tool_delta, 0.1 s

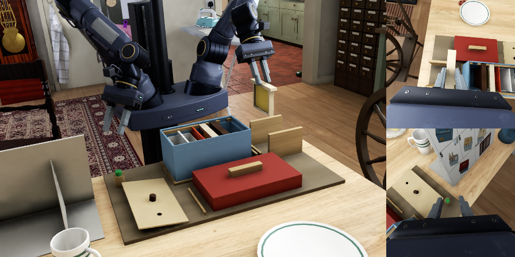R -259 415 1025, -31 83 -46, -90 -10 42, 40. L 194 345 1174, 19 84 -50, -94 0 -34, 21. Camera 1364, -3 39 92, 100 7 0

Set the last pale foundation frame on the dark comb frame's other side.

R500500500 L500557499499500500492
